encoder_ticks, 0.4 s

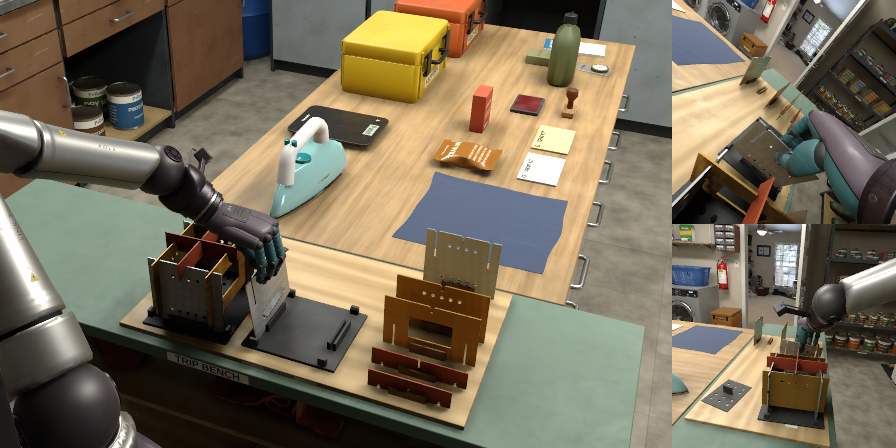R joints -72 41 -65 106 -17 48 99, 512 30 127, 13 -18 -97, 32 -92 21, 0, tips 15 39 124, 21 53 125, 4 49 125, -12 47 122, -28 49 109. Torso joints 655. Base. Camera -379 -576 886, 75 40 -53, 49 -87 2
1232,2516,1314,3257,1853,2590,3177,0,15,39,124,21,53,125,4,49,125,-12,47,122,-28,49,109,655,0,0,2048

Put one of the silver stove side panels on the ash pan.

1283,2532,1354,3212,1870,2632,3132,0,15,57,118,20,42,121,4,45,122,-12,45,120,-27,49,109,655,0,0,2048
